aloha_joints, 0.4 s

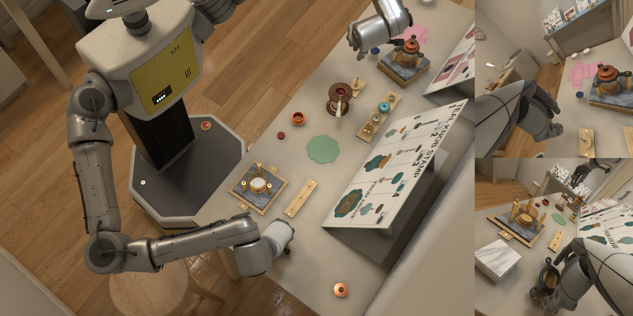R joints 63 48 -54 96 102 -70 -43, 639 -112 32, 0 0 -100, -11 99 0, 46, tips 12 8 134, 16 94 136, 7 47 80, -11 43 71. L joints 115 86 -123 102 -81 105 -21, 453 472 161, 0 0 -100, 68 -74 0, 18, tips 16 -33 135, 25 -68 135, 7 -68 135, -11 -43 72. Torso joints 607. Base. Camera 888 -371 1301, -36 26 -89, 71 70 -8
[2.004, 1.506, -2.141, 1.780, -1.414, 1.840, -0.370, 0.18, 0.016, -0.033, 0.135, 0.025, -0.068, 0.135, 0.007, -0.068, 0.135, -0.011, -0.043, 0.072, 1.103, 0.838, -0.943, 1.674, 1.788, -1.220, -0.756, 0.45, 0.012, 0.008, 0.134, 0.016, 0.094, 0.136, 0.007, 0.047, 0.080, -0.011, 0.043, 0.071, 0.607, 0.000, 0.000, 0.000]

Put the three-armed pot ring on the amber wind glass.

[2.004, 1.506, -2.141, 1.780, -1.414, 1.840, -0.370, 0.18, 0.016, -0.033, 0.135, 0.025, -0.068, 0.135, 0.007, -0.068, 0.135, -0.011, -0.043, 0.071, 1.098, 0.838, -0.945, 1.677, 1.783, -1.215, -0.756, 0.38, 0.012, 0.015, 0.134, 0.016, 0.087, 0.136, 0.007, 0.047, 0.079, -0.011, 0.043, 0.070, 0.607, 0.000, 0.000, 0.000]
